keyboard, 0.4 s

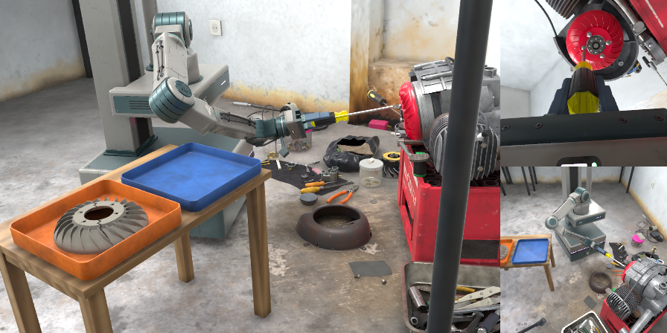R 201 554 1534, 98 -18 -11, 21 75 63, 31. Base. Camera 952, -2 42 91, 100 6 0

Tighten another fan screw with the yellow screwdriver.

> a1 f3 s1 k41 e8 j5 x10
